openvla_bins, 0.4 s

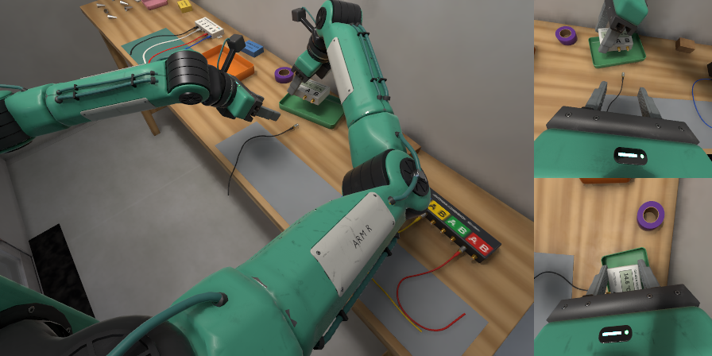R 85 -250 794, -29 32 90, 62 -66 43, 54. L -2 -161 685, 65 7 76, 54 65 -53, 58. Camera 1339, -7 -60 -80

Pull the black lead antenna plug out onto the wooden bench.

128 128 128 128 128 128 103 106 127 103 128 126 129 134
